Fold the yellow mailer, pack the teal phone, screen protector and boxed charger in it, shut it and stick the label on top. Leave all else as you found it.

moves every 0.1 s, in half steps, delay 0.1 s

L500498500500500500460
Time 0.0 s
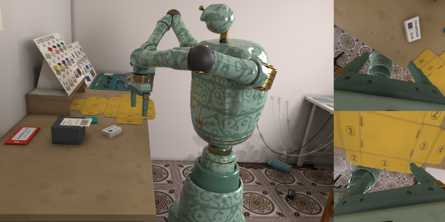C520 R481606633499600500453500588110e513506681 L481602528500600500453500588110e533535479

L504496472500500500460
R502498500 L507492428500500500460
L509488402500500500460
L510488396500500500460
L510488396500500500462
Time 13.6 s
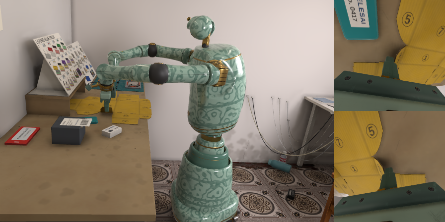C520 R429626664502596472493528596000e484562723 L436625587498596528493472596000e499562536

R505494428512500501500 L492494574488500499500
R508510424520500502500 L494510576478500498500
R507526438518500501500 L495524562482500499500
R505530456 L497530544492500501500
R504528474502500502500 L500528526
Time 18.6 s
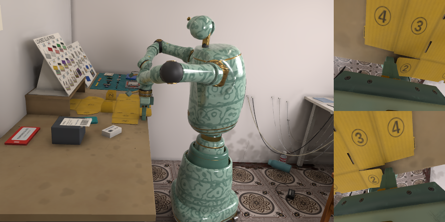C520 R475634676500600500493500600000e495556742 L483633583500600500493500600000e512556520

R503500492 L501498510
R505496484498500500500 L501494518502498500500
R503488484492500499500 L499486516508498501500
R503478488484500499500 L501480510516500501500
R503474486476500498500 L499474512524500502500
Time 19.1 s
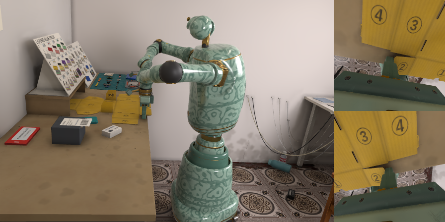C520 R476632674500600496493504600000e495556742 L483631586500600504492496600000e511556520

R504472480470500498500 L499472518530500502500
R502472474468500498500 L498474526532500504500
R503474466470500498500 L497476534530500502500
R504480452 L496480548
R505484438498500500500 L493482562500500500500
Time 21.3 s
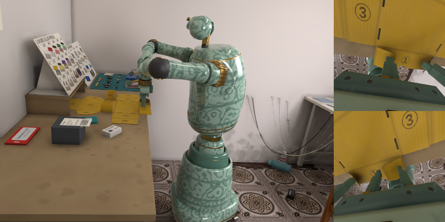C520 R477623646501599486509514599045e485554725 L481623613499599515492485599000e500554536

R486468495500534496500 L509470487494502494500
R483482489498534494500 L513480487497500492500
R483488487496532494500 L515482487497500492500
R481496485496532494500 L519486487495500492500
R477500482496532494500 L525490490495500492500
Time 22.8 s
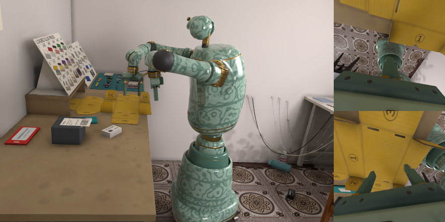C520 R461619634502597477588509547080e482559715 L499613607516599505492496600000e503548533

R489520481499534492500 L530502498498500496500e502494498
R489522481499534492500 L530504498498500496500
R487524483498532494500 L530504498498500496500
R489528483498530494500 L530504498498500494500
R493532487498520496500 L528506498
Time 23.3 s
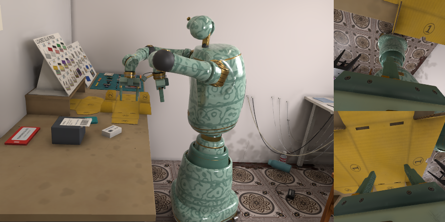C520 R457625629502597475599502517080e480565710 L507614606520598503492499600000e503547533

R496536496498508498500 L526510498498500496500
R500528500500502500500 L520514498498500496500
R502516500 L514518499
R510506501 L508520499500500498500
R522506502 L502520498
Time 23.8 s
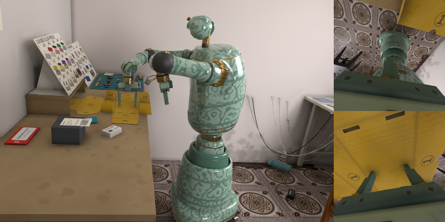C520 R456632627501597474600500507080e480569709 L513617605523597502492500600000e502550533

R536506503 L498518498
R548506504 L498514500
R554506504 L498514500
R554506506 L498514500
R544506505 L498512500
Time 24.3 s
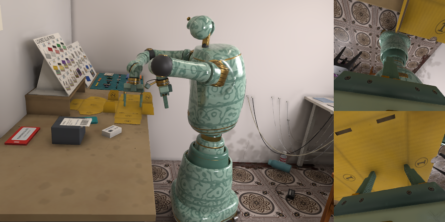C520 R465632628501597474600501507079e481569712 L513622605524597502492500600000e501553533

R534508503 L498510500
R522514502 L498512500
R512520501 L500512498
L500506498
R508522501
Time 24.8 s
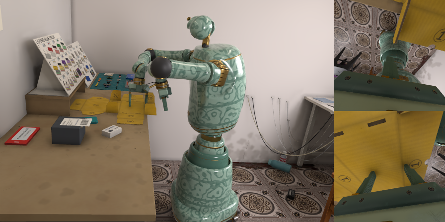C520 R471633628501596474600501507079e481570714 L512626605524597502492500600000e501555534

hold
hold
R508506501 L492500499
R506494500 L486498499
R484490499500500498500 L486498499
R462488497 L486498499
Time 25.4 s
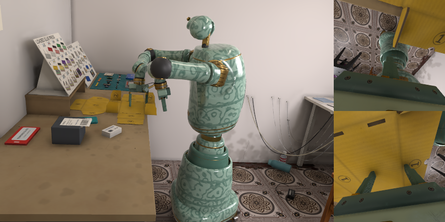C520 R471632628502597474600500507080e481569713 L511626605524597502492500600000e501555533

R462496497 L486500497
R474504498 L486500497500502500500
R488510499 L486500499
R498514500 L486500499
R502516500 L484500497
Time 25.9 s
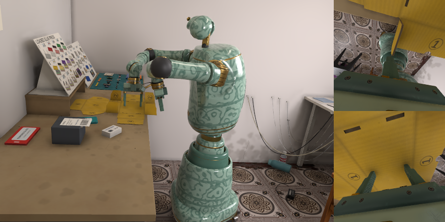C520 R464632628502597474600500507080e481569711 L507626604524597502493500600000e501555533

R502520500 L482500497
R502522500 L480498498
L478492498
L476482498
L472472498
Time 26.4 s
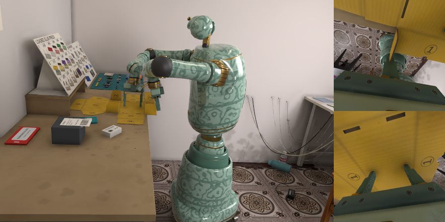C520 R464633628501597474600501507079e481570711 L502625604524597502493500600000e501554534

L466470497
L460470497
L454474496
L448478496
L444488496
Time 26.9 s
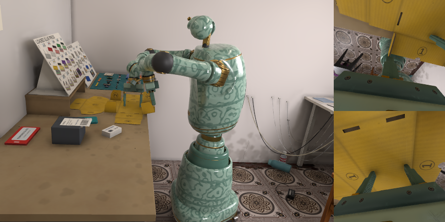C520 R463633628501597474600501507079e481570711 L494617603525597502493500600000e502549535

L442498494
L444508494
L450516494
L458522495
L466524493
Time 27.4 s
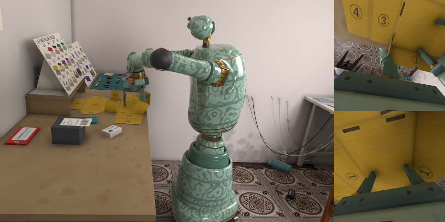C520 R463633628501597474600501507079e481570711 L481614603525597502493500600000e500547538

L482520495
L492514497498500502500
L474488496497500514500
L446466496498500526500
L414468495498500530500
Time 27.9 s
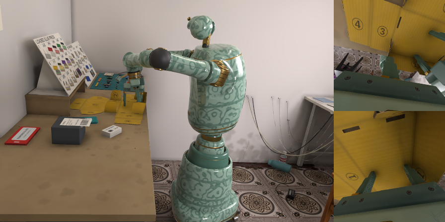C520 R463633628501596473600500506079e481570712 L474614602520598501493500600000e499547540

L390484494498498528500
L374494490500496526500
R506524500 L386506491498496524500
L390506490498498526500
L392512492498500524500
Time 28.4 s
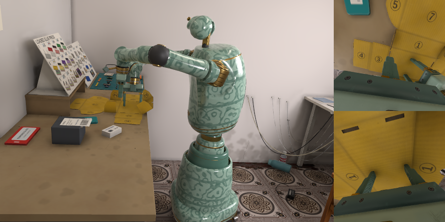C520 R463633628501596473600501505080e481570712 L447610600493600500493500600000e497545545

L408536493499500518500
L432560495499500512500
L468570496
L498564498
L506538500
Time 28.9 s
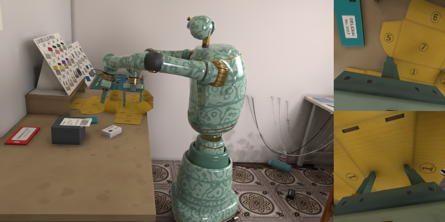C520 R463633628501596474600501505080e481570712 L427621599480598499493500600000e492554553

L506516500
hold
hold
R504516500500502498500 L502504504500504498500
R506512500500504498500 L502500506500506498500
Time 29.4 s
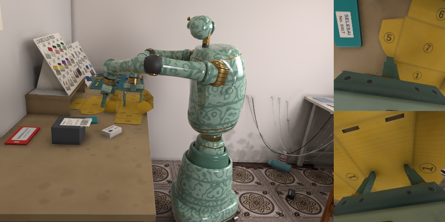C520 R463633628501597474600501506080e481570711 L427625598478598499493500600000e492556552

R510510501 L508498505
R518510501 L516498503
R526510500500498498500 L524498500500498498500
R530510500 L530500500500496498500
R530512500500498498500 L530500500500496500500
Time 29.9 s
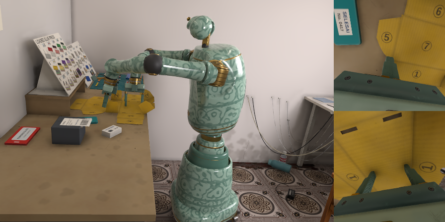C520 R466632628501597474600501505080e481570712 L430625599479598499495500600000e493555551

R528512502 L526502500
R518520501500498498500 L516502499
R510526501
R508528501
hold
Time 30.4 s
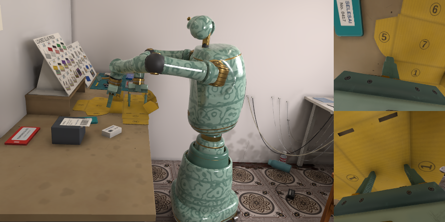C520 R470633628501596473600501507080e481570713 L435625599479598499493500600000e494554548

R506528500502500498500
hold
L502502500500498498500
L506500498500494498500
L512494497500492500500
L518486497
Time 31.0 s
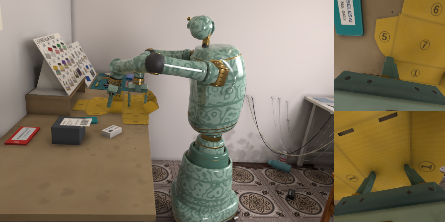C520 R470633628501596474600501507080e481570713 L435624599479598498491500600000e494554548

L524480500
L530476502
L536476505
L542480505
L548484506500500498500
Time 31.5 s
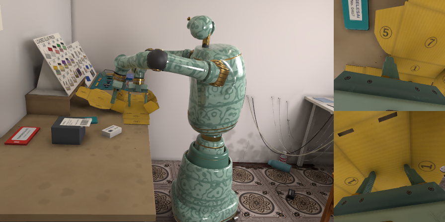C520 R470633628501596474600501507079e481570713 L441618599477597498489500599000e497549544

L552492508500500504500
L554500506499500508500
L550508506499500508500
L546512506499500508500
R504528498 L544516507498500506500
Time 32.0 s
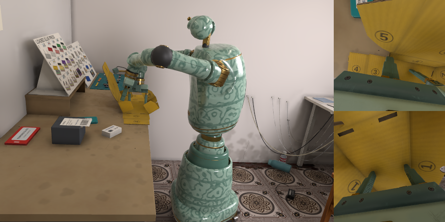C520 R470633628501596473600501508079e481570714 L454614600470595497489499599000e501544538

L537518509495502508500
L525514508
hold
hold
hold
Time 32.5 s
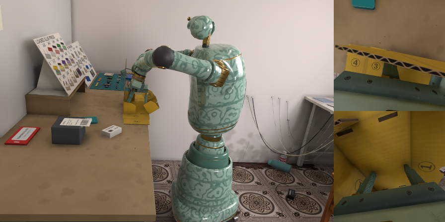C520 R471633628501596471600501508078e482571715 L461616601467594498489498599000e502545536

R502510500498496498494
R500488504490492497500
R499452516498494498500
R502418530508498501500
R523422542515500507500
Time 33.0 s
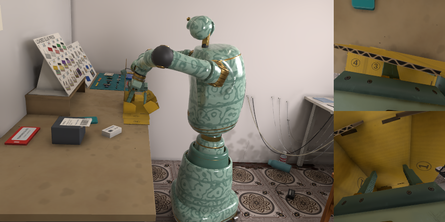C520 R470628630504594467599500512072e482569718 L461616601466594497489499599000e502544537

R546442554519502513500
R562460559519502515500
R567472563521502516500
R550482576525504518500
R528494584527502518500
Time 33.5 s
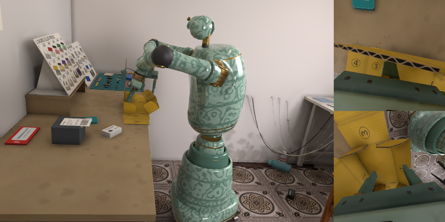C520 R483613644492598482599510511072e486554726 L461616601466594496489500599000e502544537

R507516567521502514500
R493534540514502507500
R481528517
R474510502
R466496495500500496500
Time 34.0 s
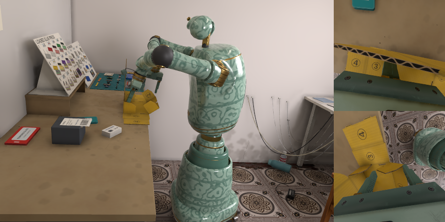C520 R484617658481598497598519512072e489550730 L461616601466594496489500599000e502544537

R462492495501498492500
R460496495501500488500
R458500495503500488500
R458506493503500488500
R458512493501500488500
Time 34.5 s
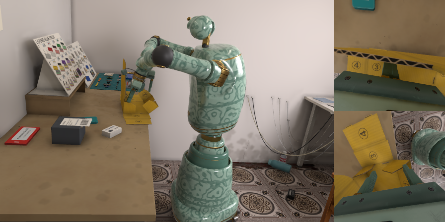C520 R474615657490600499599510512073e488550729 L461616601466594496489500599000e502544537

R462516495501500490500
R472516496501500492500 L500502496500500498500
R484514497500500496500 L516482473501498488500
R494516498 L534464446502498478500
R500508498 L548472425504498474500
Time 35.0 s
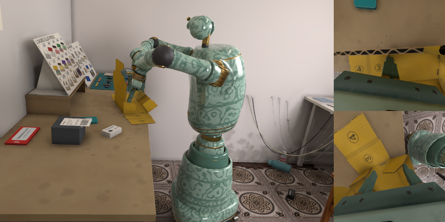C520 R465619656501600500599499512072e486552724 L462615598470595496488500599000e503543535

L553494416504498472500
L551510412504500472500
L545520411502500474500
L534538416502500480500
L520558427501500486500
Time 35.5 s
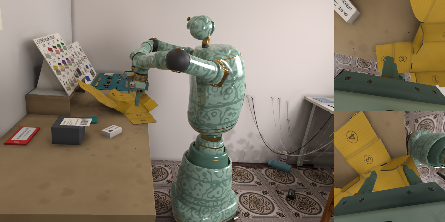C520 R465620656500600500599500512072e485553724 L475613576494600500488500599000e518544517

L508566446
L499562464
L498550480
L499538492
L500526498
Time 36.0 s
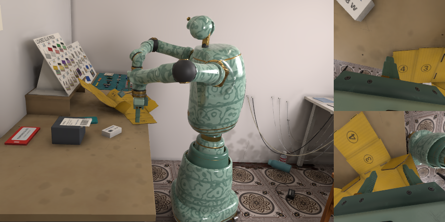C520 R465620656500600500599500512072e485553724 L477629563500600500488500599000e523553511

L502516500
L502508502
hold
hold
hold
hold
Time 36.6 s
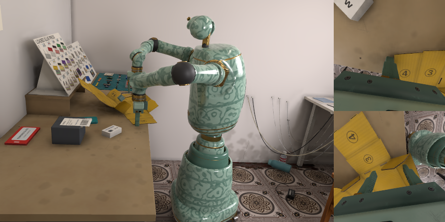C520 R465620656500600500599500512072e485553724 L477633562500600500487500599000e522554511

R500488500500500500508 L504488504500484498500
R500476500 L509472509500470498500
R500470500 L521462520500466498500
R502470500 L535464537502470496500
R500472498 L550472558503482492500
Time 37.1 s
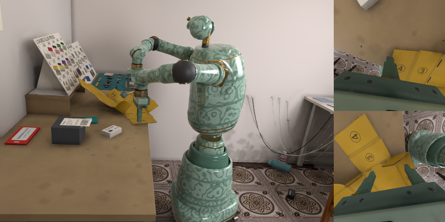C520 R465615656500600500599500512080e486551724 L480627566501600500467500594000e523553511

R498472494498500500500 L562480575505492490500
R495476490496500500500 L568486583505498488500
R493482483494500500500 L570488584505500486500
R490488477492500499500 L570488584507500486500
R488494475492502499500 L568488585507500488500e454498547
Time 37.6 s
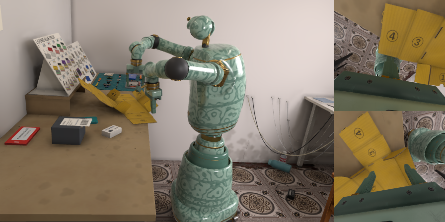C520 R464609652500600496599500512080e486548723 L498623587511599504461501592000e516551517

R488498473492502499500 L555494592505500488500
R490500473492500499500 L539502597507502488500
R488502473492500499500 L519512596507502490500
R488502473490500499500 L501518586505500492500
R490500475490500499500 L487518563
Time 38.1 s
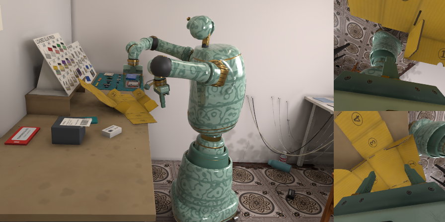C520 R460609645501599489599500512080e484550719 L508623611521598508462501592000e501554534

R490500477492502499500 L475514538502500498500
R492500477494500500500 L473508508504504498500
R494500479494500500500 L477504482502508500500
R493500481494500500500 L480500468500512500500
R493500485494500500500 L481500462500516500500
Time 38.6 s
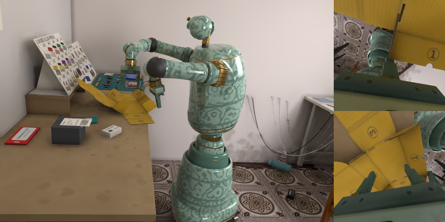C520 R457609639502598482599500511080e483553716 L502626615523597508465500594000e497557541

R495500486 L477500460500518502500
R495500486496502500500 L477498460500518502500
R495500488496502500500 L479498462500518500500
R495500490496500500500 L477500466500516500500
R495500488496500500500 L478500468500516500500
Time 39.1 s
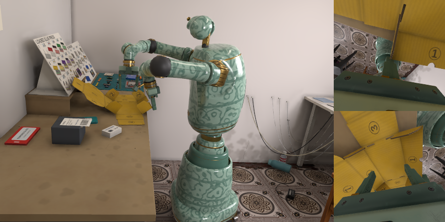C520 R455609635503598478599500511080e482554714 L496626605524597505482500598000e500554535

R495500488496500500500 L482500473500514500500
L489500485
L496498496
L500498500
hold
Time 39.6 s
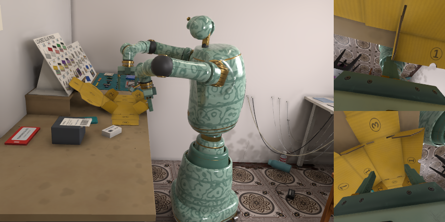C520 R454609633503597476599500511080e481555713 L492626600524597503489500599000e502553533

R500504496498500502500 L502498500
R498534480494498500500 L502486500500498500500
R497564464492494499500 L502474502500496500500
R496576468494494500500 L500472500500496500500
R498572480496498500500 L496474500500496500500
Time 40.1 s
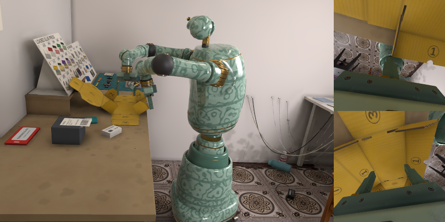C520 R454619628504596472599500514080e480561710 L493622600524597503487500599000e502551532

R501560490 L494478502
R502546496 L492482501
R502530500 L492486499
R500520500 L492486497
R500518500 L492486499
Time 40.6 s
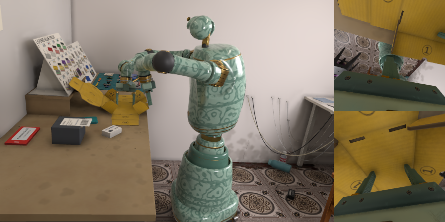C520 R453632626504596471599500514080e480570708 L490617600524597504486500599000e503549532

R502524500 L488490499
R502526500 L480496496
L474502496
L466498495
L458494493
